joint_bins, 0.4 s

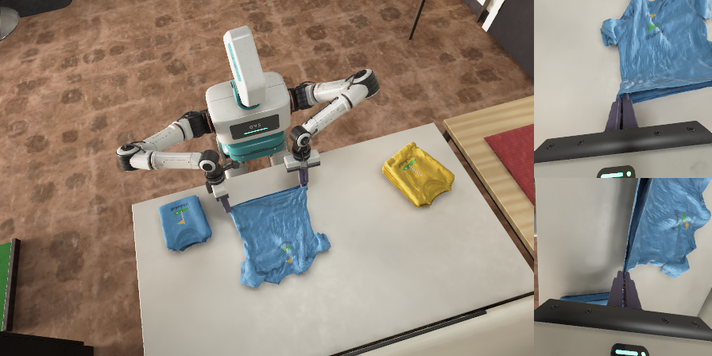R joints 124 53 -100 125 -80 86 -23, 413 -193 110, 30 2 -96, 95 7 30, 3. L joints 139 36 -117 122 110 -70 -105, 408 128 109, 29 -2 -96, -4 -100 0, 2. Torso joints 201. Base. Camera 1013 -99 1344, -49 7 -87, 26 96 -7

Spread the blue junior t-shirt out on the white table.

116 133 120 152 133 125 150 12 116 128 124 151 132 136 150 1 129 128 128 128
